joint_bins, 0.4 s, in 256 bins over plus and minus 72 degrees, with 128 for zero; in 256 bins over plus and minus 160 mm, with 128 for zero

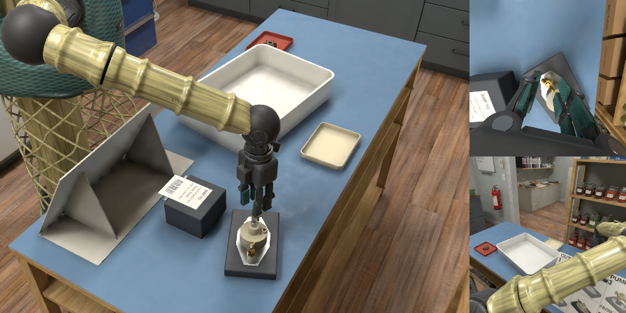R joints 140 57 16 85 -60 -67 -41, 731 -648 102, 0 1 -100, 71 -70 -1, 34. Torso joints 581. Base. Camera 799 -1484 989, -11 74 -67, 99 14 0

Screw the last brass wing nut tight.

123 134 138 128 120 123 53 77 128 128 128 128
